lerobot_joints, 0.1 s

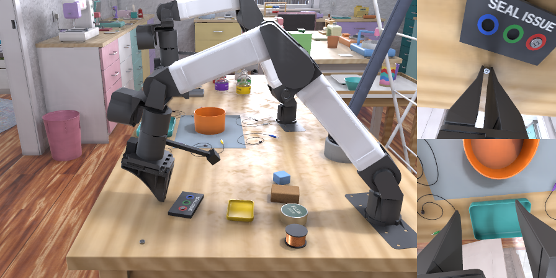R joints 0 27 72 83 89 2, 397 -296 118, -4 2 -100, 4 100 2, 75. L joints 17 41 72 54 90 0, 495 165 13, 21 -7 -97, 29 96 0, 9. Camera 503 937 449, -13 -92 -37, -99 14 -1
{"right_j1.pos": -0.1, "right_j2.pos": 26.7, "right_j3.pos": 72.5, "right_j4.pos": 82.9, "right_j5.pos": 88.9, "right_j6.pos": 2.3, "right_grip.pos": 100, "left_j1.pos": 17.2, "left_j2.pos": 41.4, "left_j3.pos": 71.9, "left_j4.pos": 53.7, "left_j5.pos": 89.9, "left_j6.pos": 0.2, "left_grip.pos": 11}

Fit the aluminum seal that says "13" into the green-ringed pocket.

{"right_j1.pos": -0.1, "right_j2.pos": 26.7, "right_j3.pos": 72.5, "right_j4.pos": 82.9, "right_j5.pos": 88.9, "right_j6.pos": 2.3, "right_grip.pos": 100, "left_j1.pos": 17.2, "left_j2.pos": 41.4, "left_j3.pos": 71.9, "left_j4.pos": 54.0, "left_j5.pos": 89.9, "left_j6.pos": 0.2, "left_grip.pos": 5}
